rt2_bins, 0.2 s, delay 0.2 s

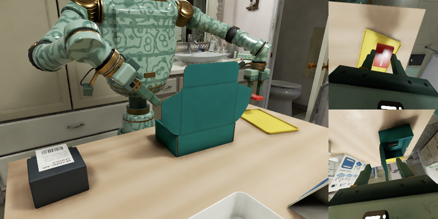R 537 -204 209, 5 71 -70, -100 6 -1, 70. L 406 420 99, -1 0 -100, 14 99 0, 44. Base. Camera 1047 -460 372, -81 49 -33, 51 86 0

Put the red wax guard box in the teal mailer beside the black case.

0 128 128 128 128 128 128 92 130 109 140 128 128 128 159 128 128 128
